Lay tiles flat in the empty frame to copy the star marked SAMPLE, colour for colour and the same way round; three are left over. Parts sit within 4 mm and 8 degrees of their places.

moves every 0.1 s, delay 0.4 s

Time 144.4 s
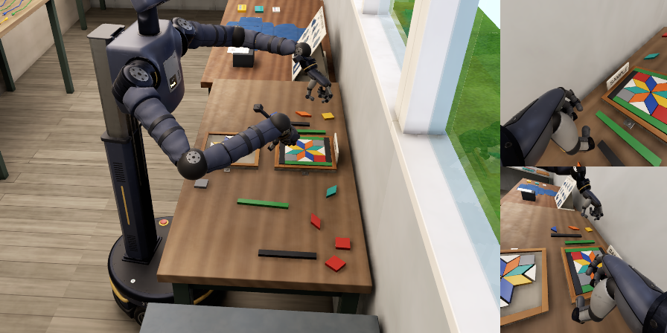C536 R528748633472593526559495580028t516517607i516577607m506544574r490540566l479539559e465718553 L567748715490594468408504539019t517477606i517430608m506456574r490460566l478461559e479705776

B501499557
L501501499 B501499549
B500499540
R500501499 L500500498 B500499531
R500501498 L500500498 B500499521
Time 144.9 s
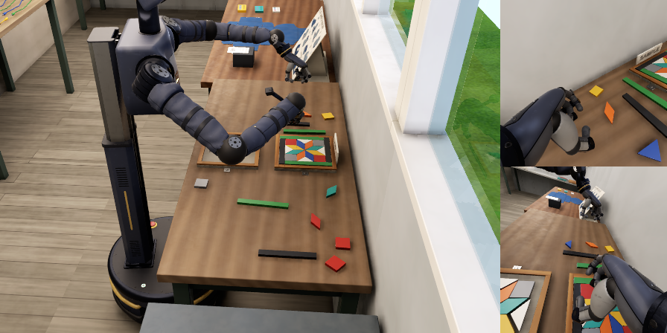C536 R531748665467593518538495593028t516517607i516577607m506544574r490540566l479539559e491718572 L549748754499594466401504515019t517477606i517430608m506456574r490460566l478461559e448705792

B501499511
L502501498
hold
R500501499
hold
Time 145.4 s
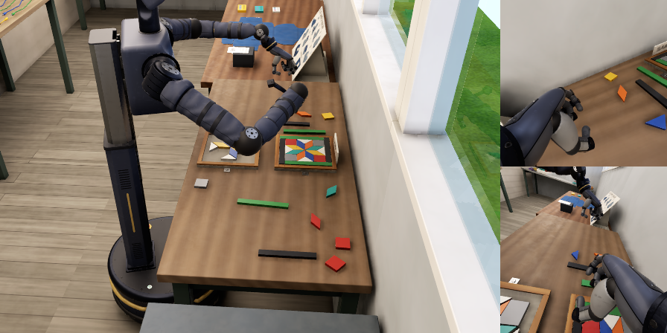C536 R530748678465593515528495596028t516517607i516577607m506544574r490540566l479539559e499718581 L538748768502594466400504505019t517477606i517430608m506456574r490460566l478461559e434705795

hold
hold
L500501500
hold
hold
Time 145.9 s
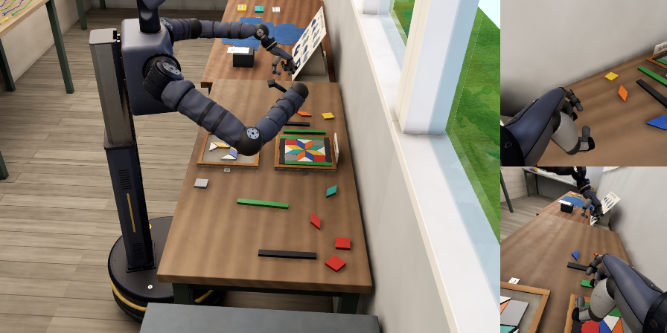C536 R530748678465593515528495596028t516517607i516577607m506544574r490540566l479539559e499718581 L539748768502594466400504505019t517477606i517430608m506456574r490460566l478461559e435705795

R504501508500503500500t500504500i500496500 B500500500
R510502518500506500500t500502500i500498500
R515504528500509499500t500505499i500496499m500500498r500500498l500500498
R520506535499512499500t500499500i500499500m500499500r500500501l500500501
R522509541499514499500t500502500i500497500m500500499r500500499l501500500
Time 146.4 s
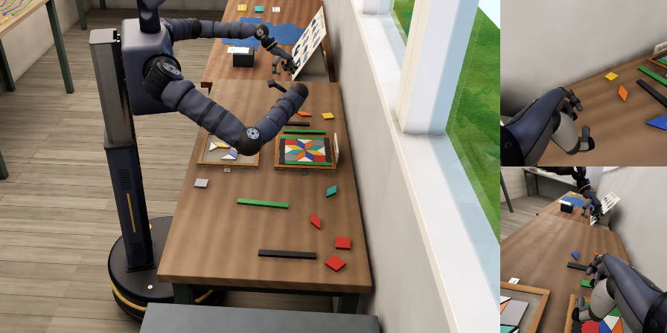C536 R531748679465593515529495595028t516517607i516576607m506544574r490540566l479539559e500718582 L539748768502594466400504505019t517477606i517430608m506456574r490460566l478461559e435705795

R524512544499515499500t501501500i500499500m500500501r500500501l500500501
R524516545499516499500t500501500i500498500
R525519545500516499500t501501500i500500501
R525523545500516498500
R525525544499516498500i500501500
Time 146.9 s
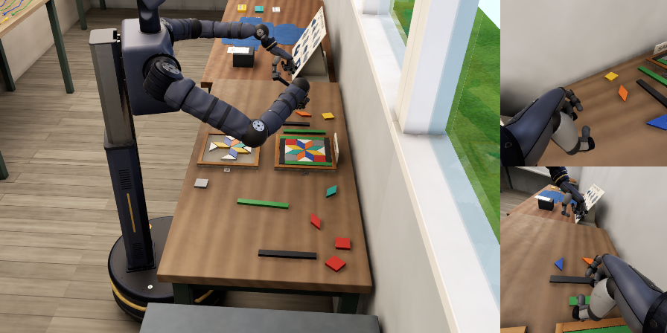C536 R541752698470593521549496587022t516521606i517572607m506543573r490540565l479539559e504718598 L539748768502594466400504505019t517477606i517430608m506456574r490460566l478461559e435705795

R521525540499514499500
R518523534499512499500
R513518524500509499500
R509513515500506499500e498491521
R506508507e502490510
